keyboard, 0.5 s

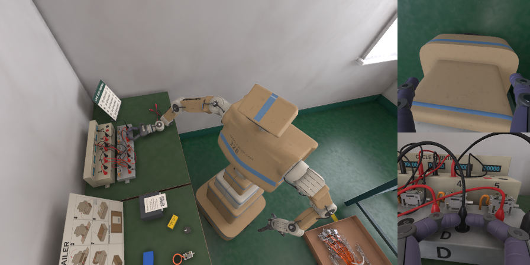R -480 1044 762, -94 3 -34, -34 0 94, 4, tips 0 -12 129, 0 9 131. L 501 1388 278, -4 96 26, -73 15 -66, 126, tips 0 75 146, 0 -74 147. Base. Camera 1890, 2 80 61, 100 -2 0

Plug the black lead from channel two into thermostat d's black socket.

R> d1 r1 z17 thumb 0 -21 7 index 0 29 12
